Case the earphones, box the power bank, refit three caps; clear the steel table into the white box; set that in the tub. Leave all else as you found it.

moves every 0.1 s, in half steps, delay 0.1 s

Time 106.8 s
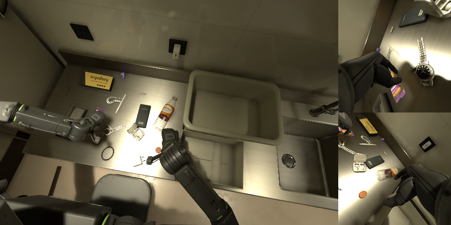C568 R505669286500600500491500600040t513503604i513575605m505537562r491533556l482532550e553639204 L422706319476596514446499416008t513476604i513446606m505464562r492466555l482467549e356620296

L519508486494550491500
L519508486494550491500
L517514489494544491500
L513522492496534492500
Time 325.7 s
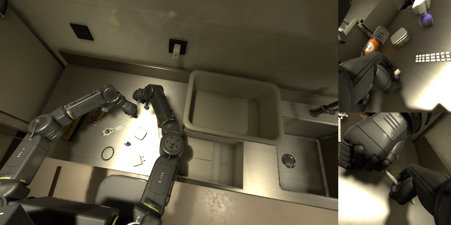C568 R468716354499600500409499541000t515533589i517542590m506537552r492536547l482535543e510659276 L458717332500600500409500542004t515473590i515452591m505462552r492464547l482465543e381668297

Rt499503501i499500501
hold
Rt501502499i501497499
Rt501504497i501494496m500501500r500500499l501500499
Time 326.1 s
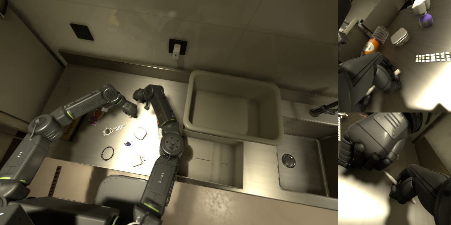C568 R468716354499600501409498542000t514534591i516544593m506536560r492534555l482533550e510659276 L458717332500600500409500542004t515473590i515451591m505462552r492464547l482465543e381668297

Rt501505496i501493495m500500497r500500497l501500498
R501498496
Rt501506497i502493496m500500497r500500498l501500498
Rm500500497r500500498l501500498
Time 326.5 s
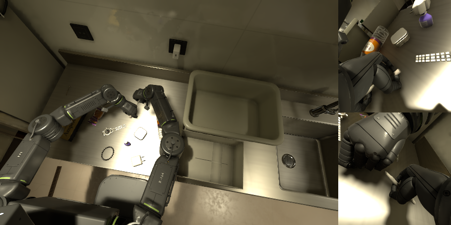C568 R468716354499600501409498542000t515534590i516542591m506536557r492534552l482533548e511659276 L458717332500600500409500542004t515473590i515452591m505462552r492464547l482465543e381668297

Ri501494497r500500498
Rm500500498r500500498l500500498
Rm500501498r500500498l500500498
Rr500500498
Rr500501498l500501498 Lt500498499i501503499
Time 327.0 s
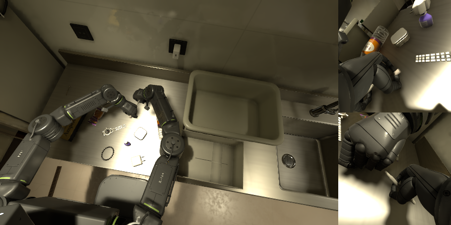C568 R468716354499600501409498542000t515534590i516542591m506537554r492533550l482533545e511659276 L458717332500600500409500542004t515473590i515452591m505462552r492464547l482465543e381668297

Rm500501499 Lt499500500i500501500
Lt500501500i500499500
Rr500501499l500501499 Lt500502500i499498500
Lt500503500i499497500
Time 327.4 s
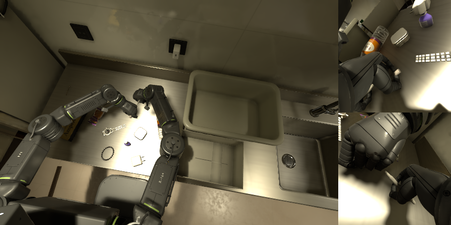C568 R468716354499600501409498542000t515534590i516542591m506538553r492534548l482534543e511659276 L458717332500600500409500542006t514475591i515450592m505462552r492464547l482465543e381668297

Lt500503500i500497500
Rr499501499l500501500 Lt499507501i499491500m500501504r500501503l500501502
Lt499504500m500502506
Lm500502506r500502506l501502505
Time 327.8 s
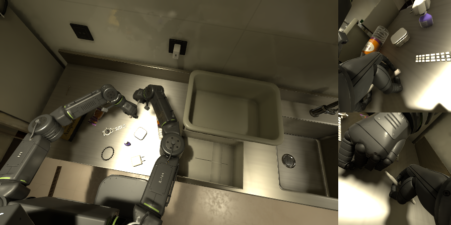C568 R468716354499600501409498542000t515534590i516542591m506538553r491536547l482535543e511659276 L458717332500600500409500542015t514481591i514443592m505463556r492465549l481466544e381668297

Lm500500505r500501503l500500503
Lm500499504l500500503
Lm500499503r500500502
L499490497504500498500
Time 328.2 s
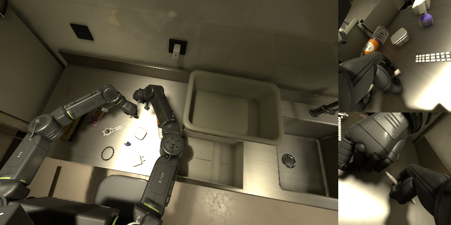C568 R468716354499600501409498542000t515534590i516542591m506538553r491536547l482535543e511659276 L458717332500600500409500542016t513481591i514440592m505464561r492466552l481466548e381668297

L498476496512502496500l500500501
L496468492527500489500r500500502l501501502
L493470488541500482500e425494498
L491478482553500475500
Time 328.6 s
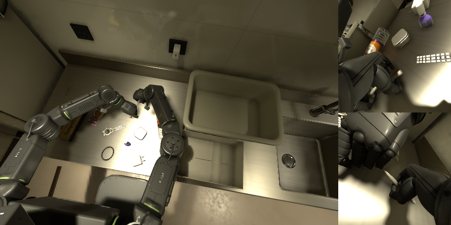C568 R468716354498600501409498542000t515534590i516542591m506538553r491536547l482535543e511659276 L458713332505599512409499542016t513481591i514440592m505463562r492466555l482467550e375667297

L488490475560500470500
L488498471560502470500
L488504471554502473500
L492504476540502479500
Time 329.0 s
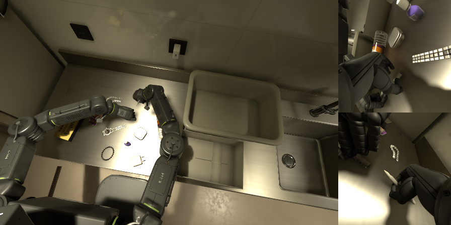C568 R468716354499600501409498542000t515534590i516542591m506538553r491536547l482535543e511659276 L456712329519588543409499542016t513481591i514440592m505463562r492466555l482467550e360669293

L496504485525502488500
hold
hold
hold
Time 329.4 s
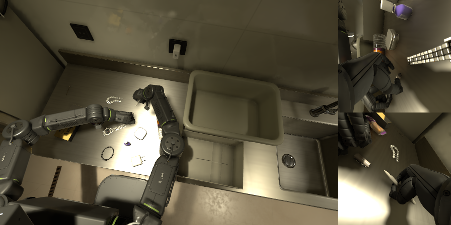C568 R468716354499600501409499542000t515534590i516542591m506538553r491536547l482535543e511659276 L456712328524582552409500542016t513481591i514440592m505463562r492466555l482467550e356671292

hold
R499502497499500497500 L499498497
R499504497t500501498i500500498m500500501r500500501l500500501
R499504497499500497500t500493501i499510500m500499505r500499503l501499502
Rt499487500i498516500m499499506r500498507l501498506
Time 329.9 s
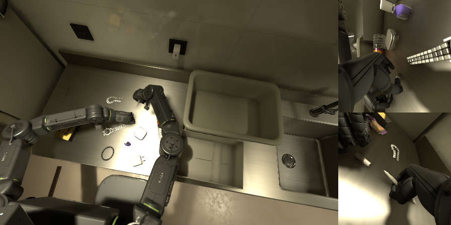C568 R468717354500600500409500542000t514533590i516543591m506538553r491536548l482535543e510659276 L456712328524582552409499542016t513481591i514440592m505463562r492466555l482467550e356671292

Rt499487501i498515501r500499504l500498504
Rt500492500m500500505l500499502
Rm500499504r500500502l500500501
hold
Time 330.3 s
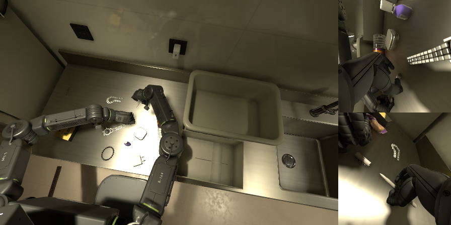C568 R468717354500600500409500542014t514521591i514558591m505537560r491534552l482533548e510659276 L456712328524582552409499542016t513481591i514440592m505463562r492466555l482467550e356671292

R503498507l500500501
R507498514r500500502l500500501
R511498524
R512498525
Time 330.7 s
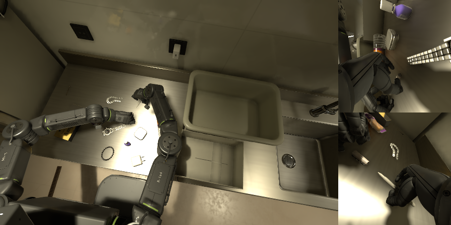C568 R469717356500600500409500542014t514520591i514559592m505536562r491534555l482533549e508660277 L456712328524582552409499542016t513481591i514440592m505463562r492466555l482467550e356671292

R511498527l501500501
R509498518e396494522
Re412492516
hold
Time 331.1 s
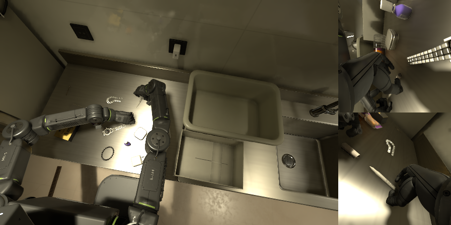C568 R471717361500600500409499542015t514520591i514559592m505536562r491534556l482533550e493659281 L456712328524582552409499542016t513481591i514440592m505463562r492466555l482467550e356671291

hold
hold
hold
hold
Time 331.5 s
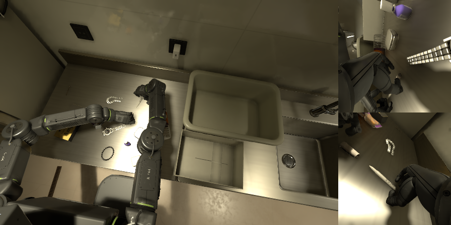C568 R471717361500600500409500541015t514520591i514559591m505536562r491534556l482533550e490658281 L456712328524582552409499542016t513481591i514440592m505463562r492466555l482467550e356670291

hold
Ri500499500
R500498493t500505500i500495500
hold
Ri500495500
Ri500495500
Rt500501500i500495500
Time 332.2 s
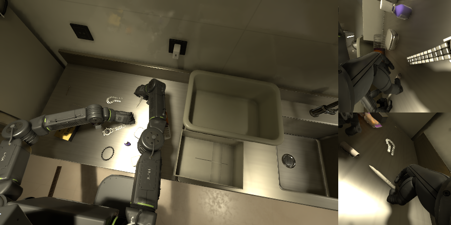C568 R471717361500600500409500542008t514525591i515555592m505536562r491534556l482533550e490658281 L456712328524582552409499542016t513481591i514440592m505463562r492466555l482467550e356670291

Rt500501500i500495500
Rt500502500i500495500
Rt500503500i500495500
Rt500503500i500495500
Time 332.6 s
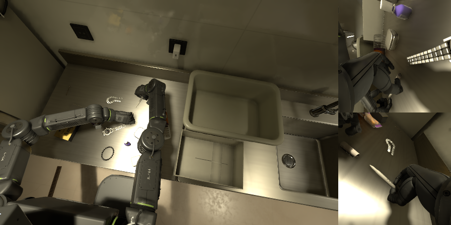C568 R471717361500600500409500542004t514526591i515549592m505536562r491534556l482533550e490658281 L456712328524582552409499542016t513481591i514440592m505463562r492466555l482467550e356670291

Rt500504500i501495500
Rt500501499i500499499r500500499
Rt501504497i501497497m500500498r500500498l500500499
Rt501506496i501494496m500500497l500500498
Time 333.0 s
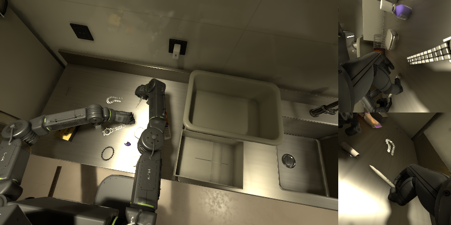C568 R471717361500600500409500542001t514528591i516546592m505536562r491534555l482533550e490658281 L456712328524582552409499542016t513481591i514440592m505463562r492466555l482467550e356670291

Ri501494497r500500497
Rt501507497i501494497m500500497l501500498
Ri501494497m500500497r500500498l501500498
Rr500500498
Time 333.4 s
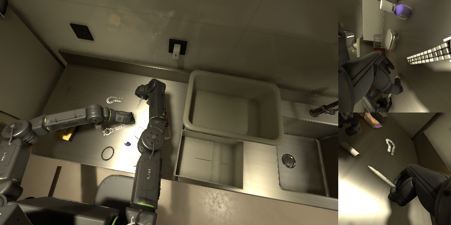C568 R471717361500600500409500541000t515529590i516545591m505536558r492534553l482533547e490659281 L456712328524582552409499542016t513481591i514440592m505463562r492466555l482467550e356670291

Rm500500497r500500498l500500498
hold
Rm500500497r500500498l500500498
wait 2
R496496488502500501500m500501499r500501498l500501499
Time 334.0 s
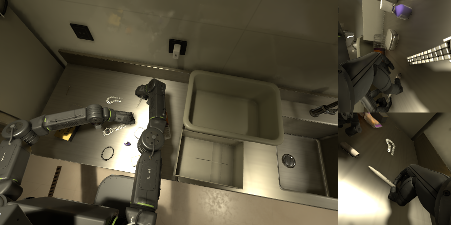C568 R471717361500600500409500541000t515529590i516545591m505536554r492534550l482533545e490658281 L456712328524582552409499542016t513481591i514440592m505463562r492466555l482467550e356670291

R489496476502498504500
R484498466503498507500
R483498460503498509500
R487496470
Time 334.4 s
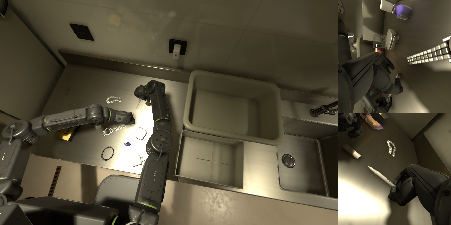C568 R469717358498600501409498541000t515529590i516545591m505537553r492534548l482534544e504662277 L456712328524582552409499542016t513481591i514440592m505463562r492466555l482467550e356670291

hold
hold
hold
hold
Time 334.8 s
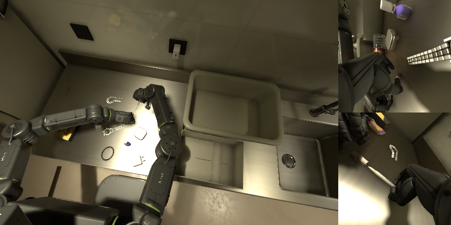C568 R468717355496600502409496540000t515529590i516545591m505537553r492534548l482534544e508663276 L456712328524582552409499542016t513481591i514440592m505463562r492466555l482467550e356670291

R501498496
hold
hold
R496498492501502498500 L502502508501498498500
R489498488 L505506518
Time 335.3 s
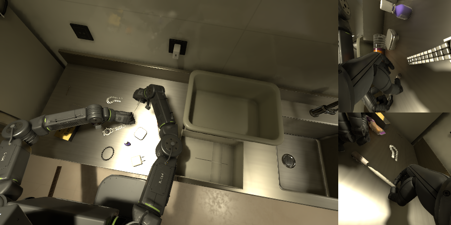C568 R468717355496600502409496541000t515529590i516545591m505537553r492534548l482534544e508663276 L456713328524582552409500542016t513481591i514440592m505463562r492466555l482467550e356670291

R488498482 L507510522498496499500
R489500481 L508512520
R492500480 L506514516
R493500481 L504516512
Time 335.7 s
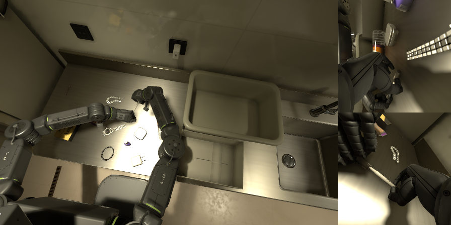C568 R466717353497600502409496541000t515529590i516545591m505537553r492534548l482534544e511664274 L457715332523582552409500541016t513481591i514440592m505463562r492466555l482467550e359671292

R494498484
L502506501
L501502498
hold
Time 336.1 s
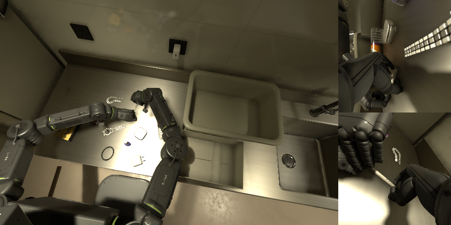C568 R465717351497600502409496541000t515529590i516545591m505537553r492534548l482534544e513664273 L458716333523582552409500541016t513481591i514440592m505463562r492466555l482467550e359672292

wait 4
L501498498
hold
hold
Lt501495500i501505500
hold
Rt500506498i501493496m500501500r500501499l500501499 Li501505500
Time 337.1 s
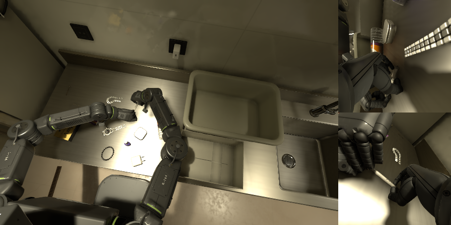C568 R465717351497600502409496541000t515529590i516545591m505537553r492534548l482534544e513664273 L458716333523582552409500541015t514480591i514441592m505463562r492466555l482467550e360672292

Li500505500
Lt500499500i500505500
Lt500498500i500505500
Lt500497500i500505500
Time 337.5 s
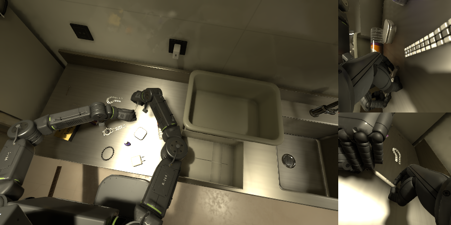C568 R465717351497600502409496541000t514529590i516545591m505538553r492535547l482535543e513664273 L458716333523582552409500541007t514475591i515449592m505463562r492466555l482467550e360672292

Lt500497500i500505500
Lt500501500i500501500
Lt501497498i501504497l500500499
Lt501492495i502508494m500500497r500500498l500500498
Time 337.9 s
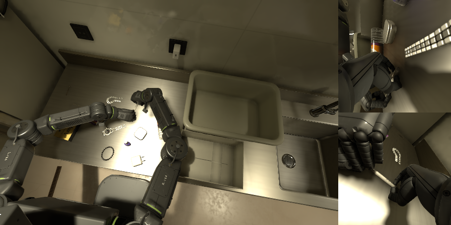C568 R465717351497600502409496541000t514529590i516545591m505538553r492535547l482535543e513664273 L458716333523582552409500541005t514475591i515451592m505463562r492466555l482467550e360672292

Lt501488494i502511493
Lt500493497i501507496r500500497l501500498
Lt501496499i500506497m500500497l501500498
Lt502495499i499506497r500500498
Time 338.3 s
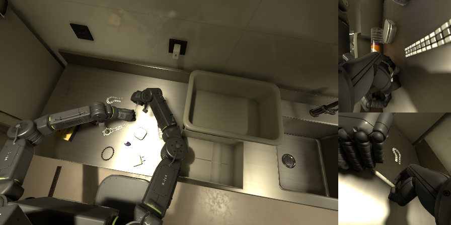C568 R465717351497600502409496541000t514529590i516545591m505538553r492535547l482535543e513664273 L458716333523582552409500540002t514472589i518452591m505463559r492466553l482467548e360672292

L501500498t502498500i500504498m500500497r500500498l500500498
Lm500500497r500500498l500500498
Lr500500498
Lm500500498r500500498l500500498
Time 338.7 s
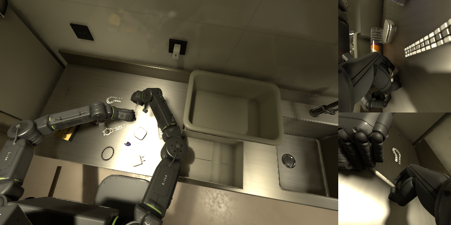C568 R465717351497600502409496541000t514529590i516545591m505538553r492535547l482535543e513664273 L458716333523582552409500541003t514474590i516452591m505463555r492466550l482467545e360672292

R501498496t503513494i503487492m500499501r500500501l500499501 Lt501493497i501507496m500499499r500499498l500499499
R498498492t504521487i505481484 L500500500t502488494i502511493l500499499
R498498489t505525482i506477478 Lm500499499l500499499
R494500487r500501500 Lt502488495i502512493r499499499
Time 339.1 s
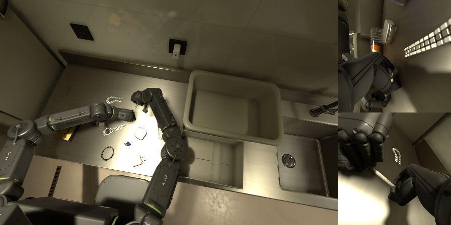C568 R465717351497600502409496541000t515530590i516545592m505537553r492535548l481535543e513664273 L458716333523582552409500541003t514473589i516452591m505462554r492466548l482466544e360672292

R494500487t504525482i506476477m500501499l501501499 Lt502485494i501515491l500499499
R494500487r499501499 Lt503483492i502517488
R494500487 Lt504480489i503519485r500499499
R494500487 Lt504478487i504521483
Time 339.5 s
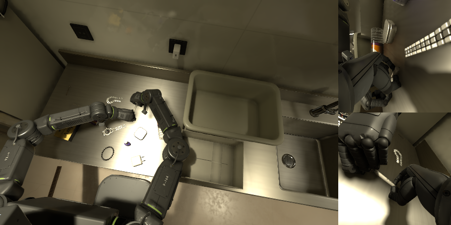C568 R464717349497600502409496541000t515531590i516545592m505538553r492536548l482535543e515665272 L458716333523582552409500541002t514472589i516453592m505462553r491465548l482465543e360672292

R496498485 Lt505476484i505523480
R496498485 Lt505475483i506523479
R496500485
R494500487
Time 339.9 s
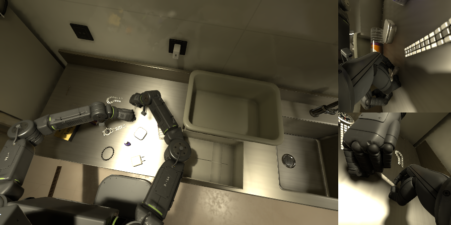C568 R463717347497600502409496541000t515531590i516545592m505538553r491536547l482535543e517665271 L458716333523582552409500541002t514472589i516453591m505462553r492464547l482465543e360672292

R494500487
R494500487
R494500484
R492500483500500500500
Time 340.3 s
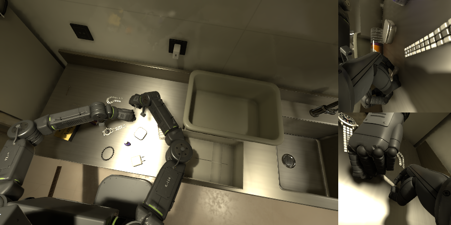C568 R463717346497600502409496542000t514531590i516545592m505538553r491536547l482535543e518665271 L458716333523582552409500541002t514472589i516452591m505462553r492464547l482465543e360672292

R492500483
hold
hold
hold
